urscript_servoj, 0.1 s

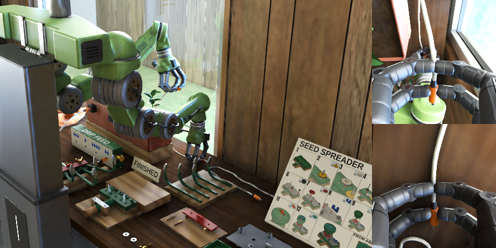R joints -20 33 22 37 144 112 144, 608 -10 823, 0 1 -100, 95 32 0, 0, tips 18 -7 132, 18 7 132, -18 11 130, -18 -12 131. L joints 1 20 72 30 135 150 -55, 617 136 1082, 12 -28 -95, 99 2 12, 0, tips 17 5 129, 18 -5 129, -18 -11 129, -18 10 129. Torso joints 725. Base. Camera -740 -1334 1798, 64 66 -40, 72 -69 2
servoj([-0.3410, 0.5751, 0.3869, 0.6407, 2.5113, 1.9464, 2.5214]) # right
rq_move(255) # right
set_thumb([0.018, -0.007, 0.132]) # right
set_index([0.018, 0.007, 0.132]) # right
set_middle([-0.018, 0.011, 0.130]) # right
set_ring([-0.018, -0.012, 0.131]) # right
servoj([0.0138, 0.3478, 1.2510, 0.5280, 2.3643, 2.6267, -0.9532]) # left
rq_move(255) # left
set_thumb([0.017, 0.005, 0.129]) # left
set_index([0.018, -0.005, 0.129]) # left
set_middle([-0.018, -0.011, 0.129]) # left
set_ring([-0.018, 0.010, 0.129]) # left
set_torso([0.725])
set_base([0.000, 0.000, 0.0000])

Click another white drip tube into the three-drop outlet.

servoj([-0.3401, 0.5791, 0.3783, 0.6360, 2.5148, 1.9391, 2.5240]) # right
rq_move(254) # right
set_thumb([0.018, -0.004, 0.126]) # right
set_index([0.018, -0.001, 0.123]) # right
set_middle([-0.018, 0.002, 0.123]) # right
set_ring([-0.018, -0.002, 0.124]) # right
servoj([0.0135, 0.3488, 1.2501, 0.5275, 2.3639, 2.6263, -0.9530]) # left
set_thumb([0.018, -0.015, 0.112]) # left
set_index([0.018, 0.025, 0.100]) # left
set_middle([-0.018, 0.020, 0.102]) # left
set_ring([-0.018, -0.021, 0.103]) # left
